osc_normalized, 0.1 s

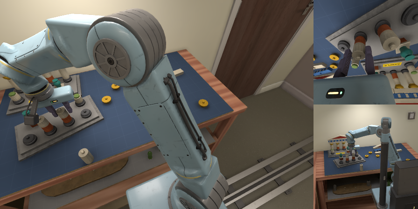R 439 347 98, 0 0 -100, 0 100 0, 35. Base. Camera 12 155 505, 61 -25 -75, -39 -92 0

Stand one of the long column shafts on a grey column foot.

[-0.002, 0.004, 0.012, 0.000, 0.000, 0.000, -0.19, 0.000, 0.000, 0.000]
